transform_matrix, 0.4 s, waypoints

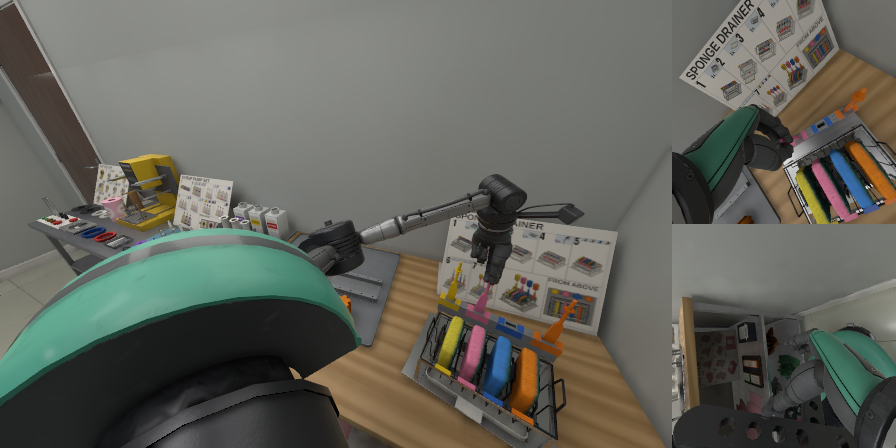R 73 -222 701, 55 83 -9, 57 -45 -69, 96, tips 15 -12 123, 21 106 124, 4 106 125, -13 107 122, -28 104 102. L 557 276 1037, -28 -24 -93, -86 -37 35, 0, tips 17 -42 122, 23 -57 125, 6 -45 122, -10 -43 57, -22 -42 51. Base. Head 63 28. Camera 61 81 1420, 38 79 -49, 89 -45 -4
right matrix: 0.613 0.568 0.549 0.073 -0.330 -0.447 0.831 -0.222 0.718 -0.691 -0.087 0.701; gripper: 0.096; thumb: 0.015 -0.012 0.123; index: 0.021 0.106 0.124; middle: 0.004 0.106 0.125; ring: -0.013 0.107 0.122; little: -0.028 0.104 0.102
left matrix: 0.433 -0.858 -0.277 0.557 -0.896 -0.373 -0.242 0.276 0.104 0.353 -0.930 1.037; gripper: 0.000; thumb: 0.017 -0.042 0.122; index: 0.023 -0.057 0.125; middle: 0.006 -0.045 0.122; ring: -0.010 -0.043 0.057; little: -0.022 -0.042 0.051
base: 0.000 0.000 0.000
head: 1.099 0.488

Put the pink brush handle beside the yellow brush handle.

left matrix: 0.433 -0.858 -0.277 0.557 -0.896 -0.374 -0.241 0.276 0.103 0.353 -0.930 1.037; gripper: 0.010; thumb: 0.014 -0.027 0.125; index: 0.021 -0.061 0.125; ring: -0.010 -0.043 0.056; little: -0.021 -0.042 0.052
head: 1.096 0.488
